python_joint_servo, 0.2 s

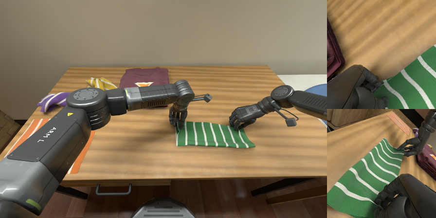R joints 91 61 -115 74 139 -62 -99, 476 -365 820, 1 0 -100, 0 100 0, 6, tips 15 37 123, 22 57 127, 4 58 126, -14 60 123, -30 61 111. L joints 81 0 -94 69 71 -79 72, 483 -87 822, -47 0 -88, -88 0 47, 2, tips 16 -40 124, 22 -57 127, 4 -58 125, -14 -61 123, -30 -61 111. Torso joints 287. Base. Head 0 46. Camera 121 -3 1376, 65 0 -76, 0 -100 0
right.servo_j([1.587, 1.067, -2.011, 1.288, 2.418, -1.080, -1.726])
right.gripper.move(0.006)
right.move_thumb(0.015, 0.037, 0.123)
right.move_index(0.022, 0.057, 0.127)
right.move_middle(0.004, 0.058, 0.126)
right.move_ring(-0.014, 0.060, 0.123)
right.move_little(-0.030, 0.061, 0.111)
left.servo_j([1.407, 0.004, -1.642, 1.213, 1.233, -1.379, 1.257])
left.gripper.move(0.002)
left.move_thumb(0.016, -0.040, 0.124)
left.move_index(0.022, -0.057, 0.127)
left.move_middle(0.004, -0.058, 0.125)
left.move_ring(-0.014, -0.061, 0.123)
left.move_little(-0.030, -0.061, 0.111)
torso.move(0.287)
base.move(0.000, 0.000, 0.000)
head.move(0.000, 0.799)

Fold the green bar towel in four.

right.servo_j([1.583, 1.068, -2.007, 1.280, 2.419, -1.088, -1.734])
right.gripper.move(0.053)
right.move_thumb(0.015, 0.010, 0.124)
right.move_index(0.021, 0.080, 0.126)
right.move_middle(0.004, 0.078, 0.126)
right.move_ring(-0.013, 0.080, 0.122)
right.move_little(-0.029, 0.080, 0.110)
left.servo_j([1.408, 0.007, -1.637, 1.214, 1.240, -1.380, 1.250])
left.gripper.move(0.052)
left.move_thumb(0.015, -0.009, 0.125)
left.move_index(0.020, -0.080, 0.126)
left.move_middle(0.004, -0.078, 0.125)
left.move_ring(-0.013, -0.079, 0.122)
left.move_little(-0.029, -0.079, 0.110)
